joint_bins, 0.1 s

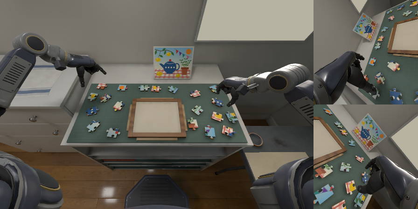R joints 81 79 -83 108 78 -63 6, 467 -306 160, 0 0 -100, 94 34 0, 41, tips 15 7 124, 16 83 125, 6 44 74, -10 40 66, -21 39 60. L joints 60 79 -71 76 95 -73 -34, 561 301 192, 2 -2 -100, -70 71 -3, 72, tips 15 12 123, 15 -105 124, 6 -44 75, -9 -40 66, -22 -39 60. Torso joints 614. Base. Head 0 54. Camera 106 0 606, 59 0 -81, 0 -100 0

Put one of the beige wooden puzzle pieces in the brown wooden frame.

114 129 136 105 145 122 95 96 128 132 128 128 124 128 128 128 126 128 129 127 128 128 127 128 128 128 128 128 128 128 191 128 128 128 128 128 128 128 128 128 128 128 128 128 128 128 128 128 128 128 128 128
